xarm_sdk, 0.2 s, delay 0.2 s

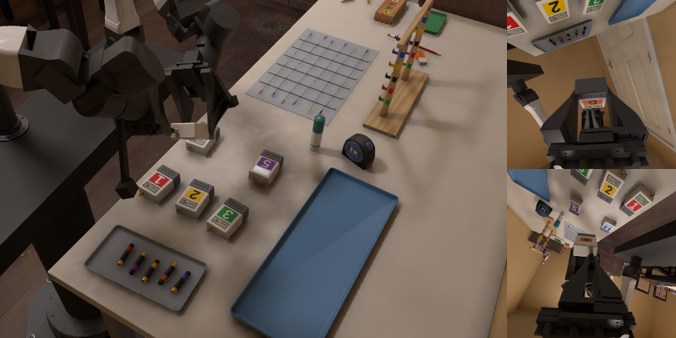R 385 -16 240, 6 77 -64, -94 -17 -30, 8. L 402 70 184, 25 -93 -28, 94 16 29, 49. Camera 755 -522 811, -25 63 -73, 91 41 4
right.set_servo_cartesian([384.8, -15.5, 240.2, -155.1, 45.5, -61.4])
right.set_gripper_position(96)
left.set_servo_cartesian([402.2, 69.9, 183.8, 133.6, 66.1, 55.9])
left.set_gripper_position(560)

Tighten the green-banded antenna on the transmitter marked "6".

right.set_servo_cartesian([382.8, -15.3, 239.9, -206.5, 45.5, -129.7])
right.set_gripper_position(67)
left.set_servo_cartesian([402.2, 69.9, 183.8, 133.9, 66.2, 56.2])
left.set_gripper_position(506)
